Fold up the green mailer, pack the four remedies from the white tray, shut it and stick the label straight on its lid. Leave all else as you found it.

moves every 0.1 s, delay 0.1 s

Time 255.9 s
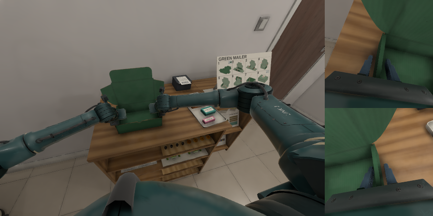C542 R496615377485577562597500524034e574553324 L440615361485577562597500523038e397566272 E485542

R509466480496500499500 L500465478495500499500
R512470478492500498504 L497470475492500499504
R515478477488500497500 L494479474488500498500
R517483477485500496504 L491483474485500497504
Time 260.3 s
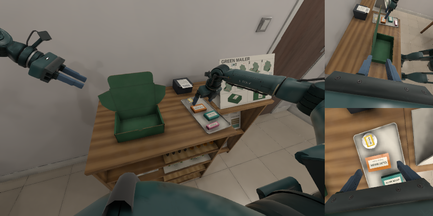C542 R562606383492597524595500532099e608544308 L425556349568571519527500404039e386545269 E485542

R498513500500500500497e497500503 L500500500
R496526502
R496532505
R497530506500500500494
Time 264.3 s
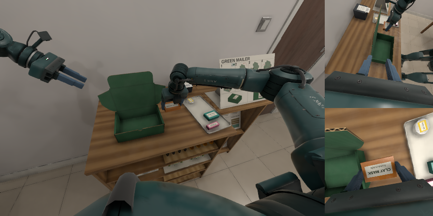C542 R513599364493597525596499529084e587540321 L425556349568571519527500404039e387545269 E485542

R453498479
R454498479
R454498480
R453498480500501500500
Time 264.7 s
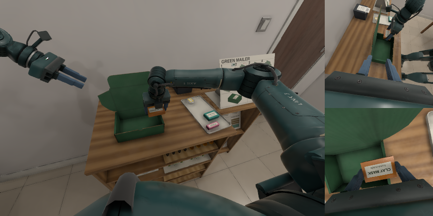C542 R492598355493597525596500528084e571540326 L425556349568571519527500404039e387545269 E485542

R453498480
R455499481
R460500482
R472503487
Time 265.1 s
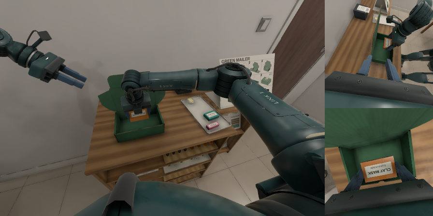C542 R471597346493597525596500527084e549541327 L425556349568571519527500404039e387545269 E485542

R485507493
R493517497
R495527498
R497539499
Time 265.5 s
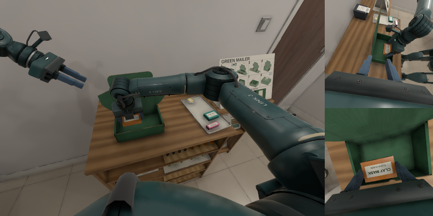C542 R466603344493597525596500527084e544543326 L425556349568571519527500404039e386545269 E485542

R499545499
R500535500
R500522500500501500514
R500509500500501500508
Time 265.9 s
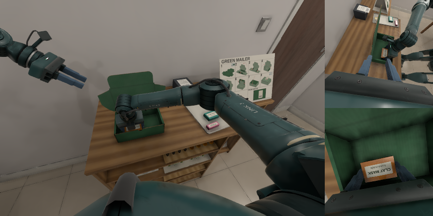C542 R465620344493597525596500527087e542552325 L425556349568571519527500404039e386545269 E485542

hold
hold
hold
hold
R500478500
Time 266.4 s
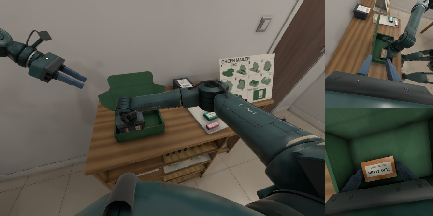C542 R465620344493597525596500526092e542552325 L425556349568571519527500404039e386545269 E485542

R501457500
R502452501
R503459501500501500500
R504472501500502500500
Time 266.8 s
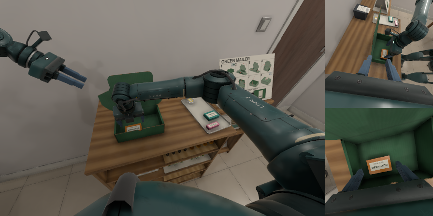C542 R466604344493597525596500526092e544545326 L425556349568571519527500404039e386545269 E485542

R508485502500503500497
R519494505500507500500
R530497507500512500500
R541500510500516500500
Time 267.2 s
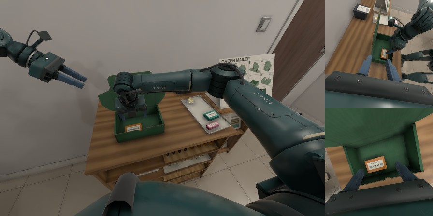C542 R472597345495597526598500518089e548540327 L425556349568571519527500404039e387545269 E485542

R548502511500519500497
R552503512499520500500
R553503512499520499497
R552503511500520499500
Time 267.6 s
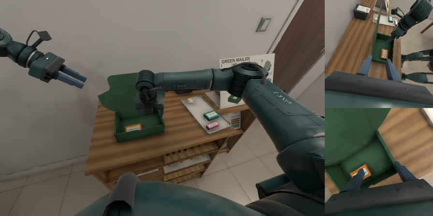C542 R496598351503597526599500487083e568540326 L425556349568571519527500404039e386545269 E485542

R552503511500520500500
R552502512500520500500
R552502512500520500496
R551502511499520499500
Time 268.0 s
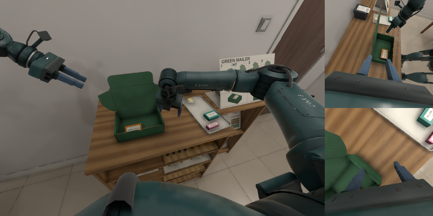C542 R515599355510597524592501461080e580540324 L425556349568571519527500404039e386545269 E485542

R551503511499520499500
R551502511500520500500
R551502511500520500495
R551502511500520500500
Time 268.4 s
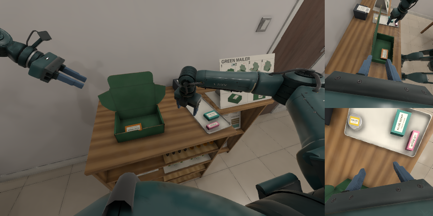C542 R541600360517597519574500433074e597541316 L425556349568571519527500404039e386545269 E485542

R551502512500520499500
R551502512500520499500
R550503511500519500497
R542505509500516500500
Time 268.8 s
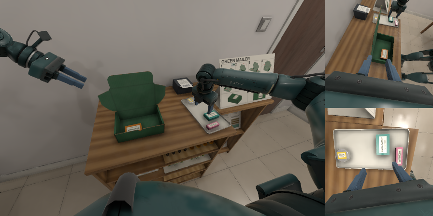C542 R560601365522597514554500416072e605541311 L425556349568571519527500404039e386545269 E485542

R532507507500512500500
R518510504501506500500
R509511502501502499500
R503508501
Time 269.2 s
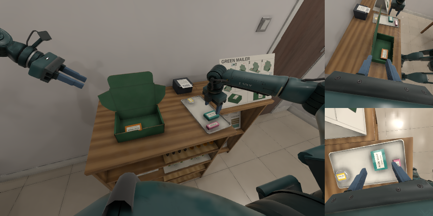C542 R572605367524597511541500409071e609543307 L425556349568571519527500404039e386545269 E485542

R500503501500500500500
hold
hold
R503513501e499500501
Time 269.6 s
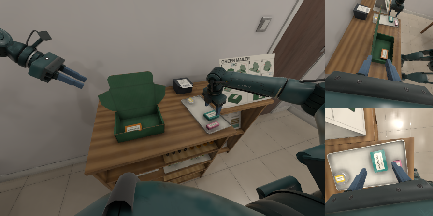C542 R572606367524597511540500409071e609543307 L425556349568571519527500404039e386545269 E485542

R506526503500501500500
R508532504
R507530503500500500495
R505520501
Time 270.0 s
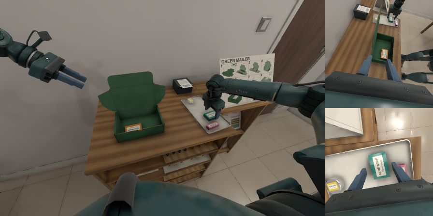C542 R575618369524597510540500408067e608546307 L425556349568571519527500404039e386545269 E485542

R502508501500500500495
R500502501
R499501500500500500495
hold
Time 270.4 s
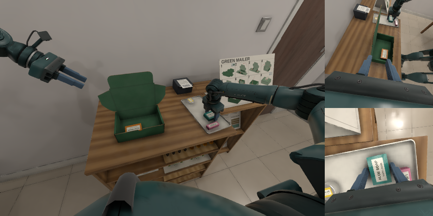C542 R576621369524597510540500408058e608547308 L425556349568571519527500404039e386545269 E485542

R500500499500500500495
R500499500
R500499500500500500495
hold
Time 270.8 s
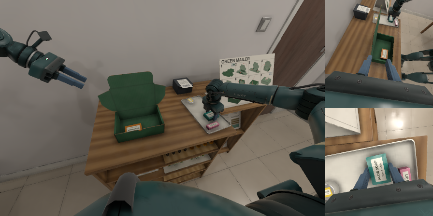C542 R576620369524597510540500408050e608547307 L425556349568571519527500404039e386545269 E485542

R500500500500500500495
hold
R500500500500500500495
R500500500500500500504
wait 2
R500499500
R500494500
R500487500
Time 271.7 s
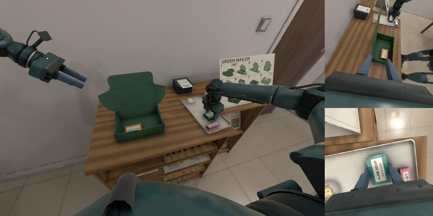C542 R576620369524597510540500408050e608546307 L425556349568571519527500404039e386545269 E485542

R500477500
R500471500
R500480500
R500493500
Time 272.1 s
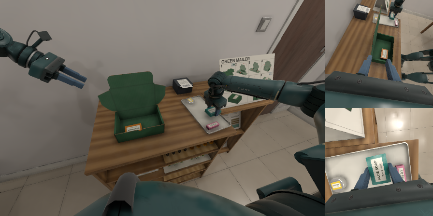C542 R576610369524597510540500408050e609544307 L425556349568571519527500404039e386545269 E485542

hold
hold
R498484500500499500500
R497471500
R494475499500497500500
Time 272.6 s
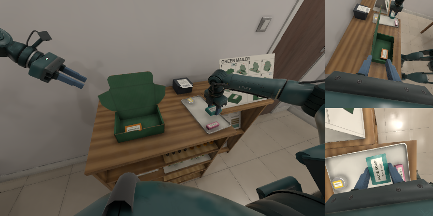C542 R575608369524597510540500408050e609543306 L425556349568571519527500404039e386545269 E485542

R490488498500495500500
R474494496500488500500
R458496492500481500500
R447497490500476500500
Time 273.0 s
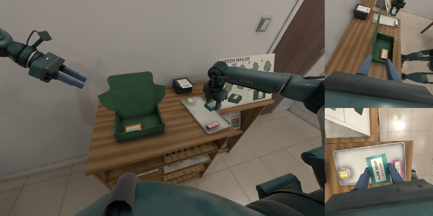C542 R567600367522597513552500415050e607541308 L425556349568571519527500404039e386545269 E485542

R445498489500475500500e480497516
R446498489500475500500
R445497489500474500500
R445497490500474500500
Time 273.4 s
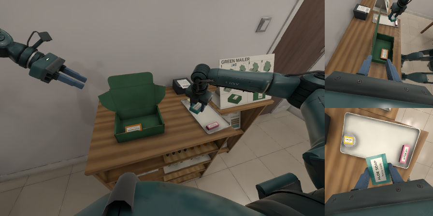C542 R544600363516597521580500440050e598541315 L425556349568571519527500404039e386545269 E485542

R445498490500474500500
R444498489500474501500
R444497488500475501500
R445497489500475500500
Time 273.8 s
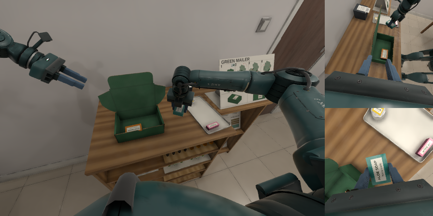C542 R522599359508597525596500471050e588541320 L425556349568571519527500404039e386545269 E485542

R445498489500474500500
R445498489500475500500e463496510
R449498489500477500500
R465500492500484500500
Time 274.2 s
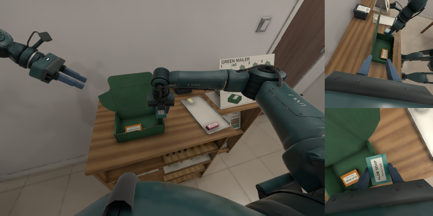C542 R496598354497597526599499512050e568540326 L425556349568571519527500404039e386545269 E485542

R482505496500491501500
R492516499500496501500
R494528498500497501500
R496541499500498500500
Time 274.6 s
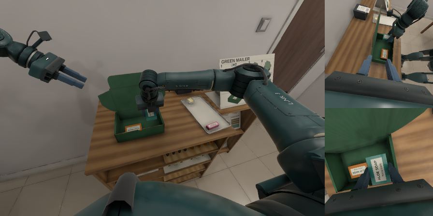C542 R487602352493597525597500525050e564543327 L425556349568571519527500404039e386545269 E485542

R499547500
R500538500
R500523499500500501514
R500509499500500500508
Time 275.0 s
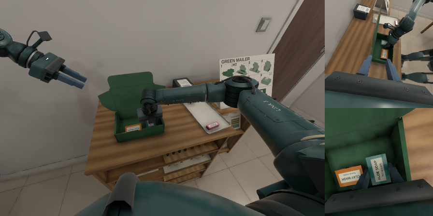C542 R487619352493597525596500526050e563551326 L425556349568571519527500404039e386545269 E485542

hold
hold
hold
hold
R500477501
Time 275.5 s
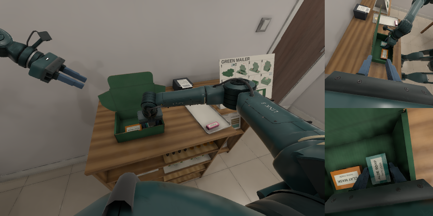C542 R487620352494597525596500526058e562551326 L425556349568571519527500404039e386545269 E485542

R501455501
R502450501
R503459501500500500500
R505473503
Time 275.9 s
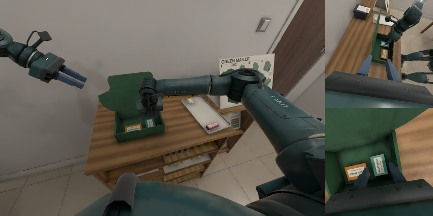C542 R488602352493597525596500526058e565542327 L425556349568571519527500404039e386545269 E485542

R510486505500501500500
R522494511500502500500
R534497518500502500500
R543500522500503500500
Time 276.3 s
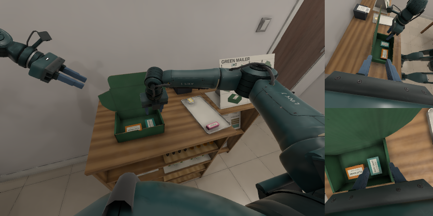C542 R497597357493597525597500524058e573540326 L425556349568571519527500404039e386545269 E485542

R547501524500503500500
R549502525500503500500
R549502527500503500503
R546503529500504500500
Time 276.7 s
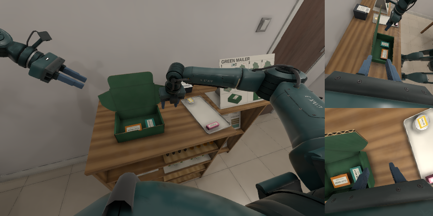C542 R515598366494597525598500521058e584540322 L425556349568571519527500404039e386545269 E485542

R544503533500506500508
R542504536500507499500
R539505539500507499505
R539505540500507500500
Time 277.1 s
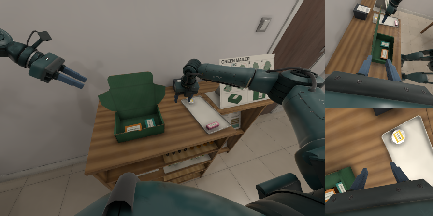C542 R536600383497597525599500511071e592541319 L425556349568571519527500404039e386545269 E485542

R538505538501508500500
R532506533501507499500
R524508527501505499500
R513511517
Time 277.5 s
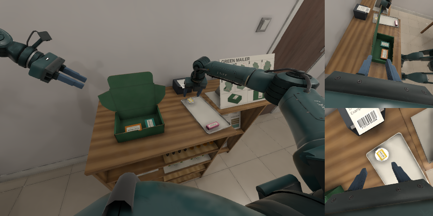C542 R550603397500597526600500501071e590543320 L425556349568571519527500404039e386545269 E485542

R504512508501501500503
R500508503
R500503501500500500500
hold
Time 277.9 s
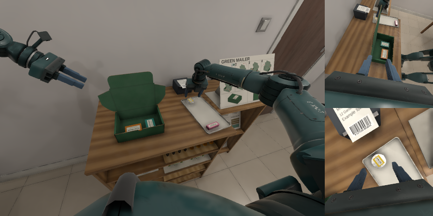C542 R551606399500597526600500500074e588545320 L425556349568571519527500404039e386545269 E485542

hold
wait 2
R499513504
R499526508
R500533509
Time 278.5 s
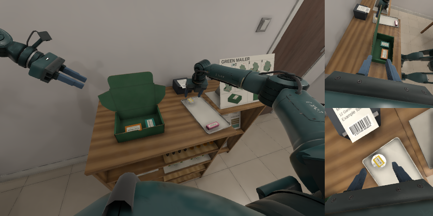C542 R551610400500597526600500500074e586547321 L425556349568571519527500404039e386545269 E485542

R500529509500500500495
R500519505
R500509501501500500495
hold
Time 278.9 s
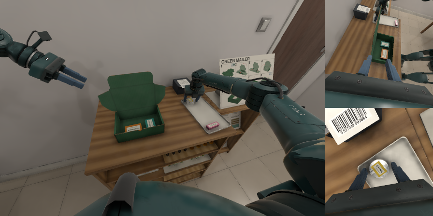C542 R551620403500597525600500500065e581552322 L425556349568571519527500404039e386545269 E485542

R500500500500500500495
hold
R500500500500500500495
hold
